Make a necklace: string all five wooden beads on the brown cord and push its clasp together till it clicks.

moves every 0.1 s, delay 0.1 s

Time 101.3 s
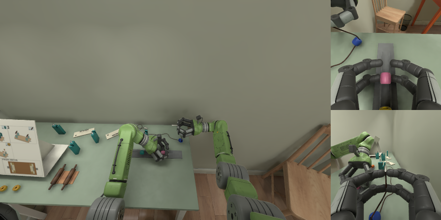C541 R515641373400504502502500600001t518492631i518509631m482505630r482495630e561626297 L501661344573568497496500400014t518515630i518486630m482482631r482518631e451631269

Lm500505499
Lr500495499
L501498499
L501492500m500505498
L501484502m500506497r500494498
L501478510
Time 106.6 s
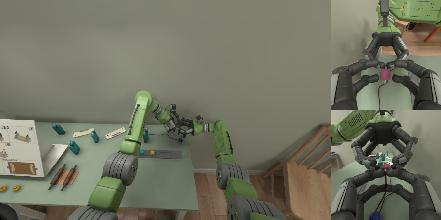C541 R515641372400504502502500600001t518492631i518509631m482505630r482495630e561626297 L515635372565576503498505400028t518522631i518478630m482478630r482522631e461611298

L487501498507497515500
L487501498508497515500
L488501498508497516500t500494500i500505500m500505500r500495500
L491501498507497516500
L493501500507497515500i500505500m500505500r500495500
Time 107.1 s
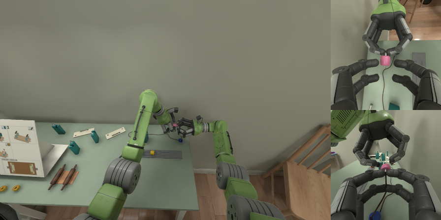C541 R515641372400504502502500600001t518492631i518509631m482505630r482495630e561626297 L508637372541589517500519402027t518522631i518479630m482479631r482521631e464613293

L495501500508497515500t500497500i500505500m500505500r500495500
L496501500508497515500t500498500i500504500m500504500r500496500
L495501500507496515500t500498500
L495501500507497514500t500501499m500502499r500498499
Re500497502 L496501500506498511500t500497498i500506497m500506497r500494497e510507499
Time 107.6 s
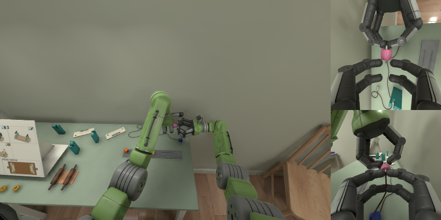C541 R515641373400504502502500600001t518492631i518509631m482505630r482495630e561626297 L504638373514594531499532405013t518515631i518486630m482486631r482514631e469614290

L499501500504498508500t500500499i500501500m500501500r500499500
L501500500t500496499i500505498m500505498r500495498
L502499499501500502500t500499502i500498502m500498502r500502502
Lt500499501i500498501m500498501r500502501
hold
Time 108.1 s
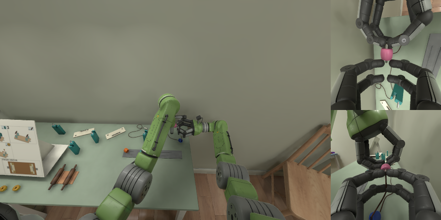C541 R515641373400504502502500600001t518492631i518509631m482505630r482495630e561626297 L504638374502593537497538407007t518513630i518490629m482490629r482510629e473616289

hold
Lt500495500i500505500m500505500r500495500
Li500505500m500505500r500495500
Lt500495500
Lt500496500i500505500m500505500r500495500
